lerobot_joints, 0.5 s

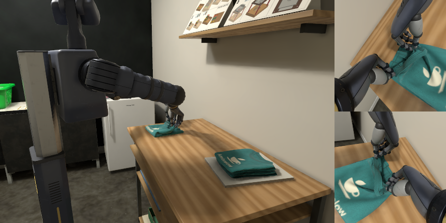R joints 72 2 -90 61 -122 57 -128, 609 93 859, -21 7 -98, 94 28 -18, 0, tips 15 41 125, 21 55 126, 5 56 126, -13 48 121, -28 50 109. L joints 56 21 -38 50 63 -76 -35, 658 204 862, -21 5 -98, -65 74 18, 0, tips 13 -48 122, 22 -47 124, 5 -55 126, -12 -47 121, -28 -49 109. Torso joints 727. Base. Camera -188 -952 1300, 57 78 -26, 81 -59 -1
{"right_j1.pos": 71.9, "right_j2.pos": 2.2, "right_j3.pos": -90.4, "right_j4.pos": 60.6, "right_j5.pos": -121.6, "right_j6.pos": 57.4, "right_j7.pos": -127.7, "right_grip.pos": 0, "right_thumb_x.pos": 15.3, "right_thumb_y.pos": 41.3, "right_thumb_z.pos": 125.0, "right_index_x.pos": 20.9, "right_index_y.pos": 55.3, "right_index_z.pos": 125.8, "right_middle_x.pos": 4.6, "right_middle_y.pos": 56.0, "right_middle_z.pos": 126.3, "right_ring_x.pos": -12.8, "right_ring_y.pos": 48.5, "right_ring_z.pos": 121.3, "right_little_x.pos": -28.0, "right_little_y.pos": 49.8, "right_little_z.pos": 108.9, "left_j1.pos": 55.6, "left_j2.pos": 21.3, "left_j3.pos": -38.1, "left_j4.pos": 50.2, "left_j5.pos": 63.3, "left_j6.pos": -76.0, "left_j7.pos": -35.5, "left_grip.pos": 0, "left_thumb_x.pos": 13.4, "left_thumb_y.pos": -48.5, "left_thumb_z.pos": 122.3, "left_index_x.pos": 21.8, "left_index_y.pos": -47.1, "left_index_z.pos": 124.4, "left_middle_x.pos": 4.7, "left_middle_y.pos": -54.6, "left_middle_z.pos": 126.1, "left_ring_x.pos": -12.4, "left_ring_y.pos": -47.1, "left_ring_z.pos": 121.2, "left_little_x.pos": -27.9, "left_little_y.pos": -48.9, "left_little_z.pos": 108.7, "t1.pos": 726.7, "forward.pos": 0.0, "left.pos": 0.0, "turn_left.pos": 0.0}

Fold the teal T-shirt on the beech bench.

{"right_j1.pos": 70.9, "right_j2.pos": 0.6, "right_j3.pos": -90.2, "right_j4.pos": 54.9, "right_j5.pos": -119.8, "right_j6.pos": 55.2, "right_j7.pos": -131.9, "right_grip.pos": 0, "right_thumb_x.pos": 20.4, "right_thumb_y.pos": 82.5, "right_thumb_z.pos": 101.1, "right_index_x.pos": 19.3, "right_index_y.pos": 32.2, "right_index_z.pos": 114.8, "right_middle_x.pos": 5.0, "right_middle_y.pos": 42.1, "right_middle_z.pos": 119.6, "right_ring_x.pos": -12.7, "right_ring_y.pos": 47.7, "right_ring_z.pos": 121.6, "right_little_x.pos": -27.8, "right_little_y.pos": 49.8, "right_little_z.pos": 108.9, "left_j1.pos": 58.5, "left_j2.pos": 17.5, "left_j3.pos": -38.5, "left_j4.pos": 40.3, "left_j5.pos": 63.2, "left_j6.pos": -73.7, "left_j7.pos": -40.1, "left_grip.pos": 0, "left_thumb_x.pos": 20.3, "left_thumb_y.pos": -81.2, "left_thumb_z.pos": 101.6, "left_index_x.pos": 18.8, "left_index_y.pos": -28.9, "left_index_z.pos": 114.3, "left_middle_x.pos": 4.8, "left_middle_y.pos": -41.7, "left_middle_z.pos": 120.0, "left_ring_x.pos": -12.4, "left_ring_y.pos": -47.4, "left_ring_z.pos": 121.2, "left_little_x.pos": -27.7, "left_little_y.pos": -49.4, "left_little_z.pos": 109.2, "t1.pos": 726.7, "forward.pos": 0.0, "left.pos": 0.0, "turn_left.pos": 0.0}
